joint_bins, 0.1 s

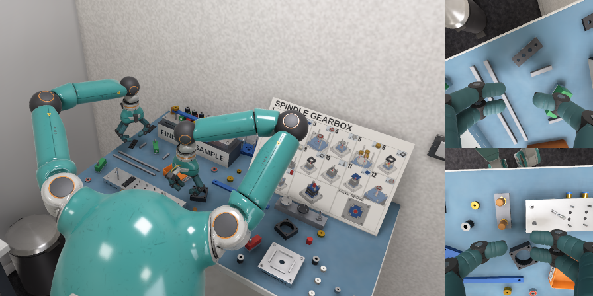R joints 150 58 -88 133 122 -75 29, 300 -55 113, 0 0 -100, 31 95 0, 26, tips 0 -22 129, 12 21 131, -12 21 131. L joints 133 68 -101 86 -68 82 -3, 575 234 67, 0 0 -100, 72 -70 0, 31, tips 0 25 129, 12 -23 131, -12 -23 130. Torso joints 373. Base. Camera -580 -297 1014, 78 12 -62, 20 -98 7

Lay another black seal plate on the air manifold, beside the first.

128 128 128 128 128 128 128 54 128 128 128 128 128 128 128 128 128 123 123 130 113 127 128 95 64 128 128 128 128 128 128 128 128 128 128 128 128 128
